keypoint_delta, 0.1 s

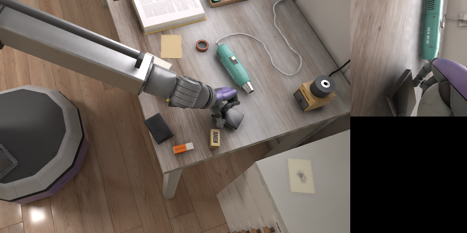R 205 772 356, 54 74 -41, 48 13 87, 26, tips 16 14 108, 16 80 107, 7 32 75, -8 28 68, -17 30 58. Camera 796, 5 91 41, 100 -5 0

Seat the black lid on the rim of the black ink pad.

R475479498499502506488499479t500506499i501494499m500500497r500500497l500501500
